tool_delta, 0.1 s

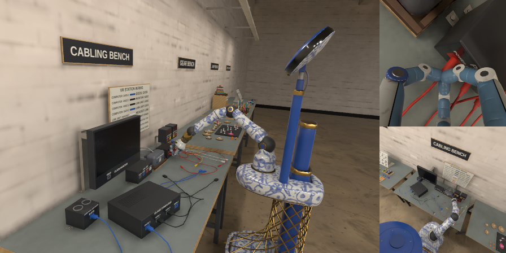R -97 661 1711, -55 82 18, 3 -20 98, 0, tips 0 -8 134, 4 3 131, -7 7 135. Base. Camera 702, 1 24 97, 100 -6 0

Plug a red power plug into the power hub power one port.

R504501504500500500528t500524477i474485470m529480462 B500500500
